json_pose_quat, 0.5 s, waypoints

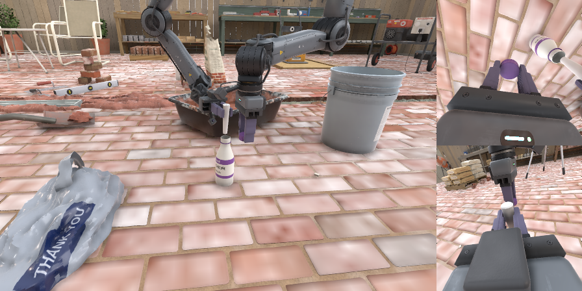R 186 -92 277, 77 64 -4, 64 -77 1, 21. L 292 -9 247, 0 0 -100, -90 -44 0, 39. Base. Camera 944 49 522, -88 -19 -43, -22 98 1
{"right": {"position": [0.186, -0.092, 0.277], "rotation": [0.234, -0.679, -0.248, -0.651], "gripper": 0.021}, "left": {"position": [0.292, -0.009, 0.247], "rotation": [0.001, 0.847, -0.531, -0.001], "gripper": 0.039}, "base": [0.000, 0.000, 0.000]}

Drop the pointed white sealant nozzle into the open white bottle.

{"right": {"position": [0.187, -0.092, 0.257], "rotation": [0.236, -0.678, -0.246, -0.652], "gripper": 0.014}, "left": {"position": [0.293, -0.009, 0.247], "gripper": 0.029}}
